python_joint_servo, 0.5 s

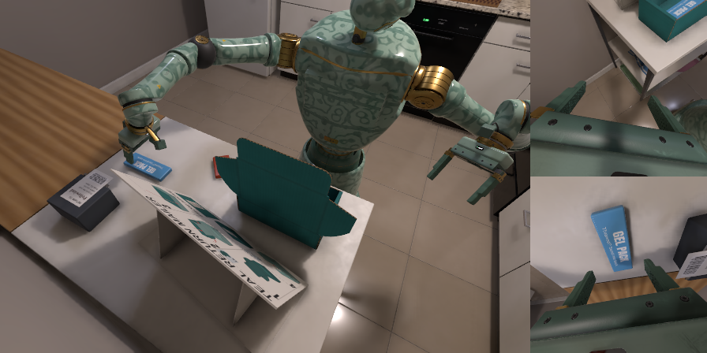R joints 122 38 -110 53 -133 113 -118, 675 -460 891, 0 -38 -93, 100 4 -2, 86. L joints -11 59 63 144 -122 104 -52, 411 372 940, 64 -26 -73, -65 -69 -32, 110. Torso joints 157. Base. Camera 1014 156 1469, -57 -31 -76, -49 87 1
right.servo_j([2.135, 0.669, -1.926, 0.917, -2.325, 1.976, -2.054])
right.gripper.move(0.086)
left.servo_j([-0.187, 1.034, 1.105, 2.512, -2.137, 1.817, -0.912])
left.gripper.move(0.110)
torso.move(0.157)
base.move(0.000, 0.000, 0.000)

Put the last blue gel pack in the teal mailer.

right.servo_j([2.043, 0.677, -1.898, 0.938, -2.330, 1.881, -1.956])
left.servo_j([-0.186, 1.035, 1.104, 2.512, -2.137, 1.816, -0.912])
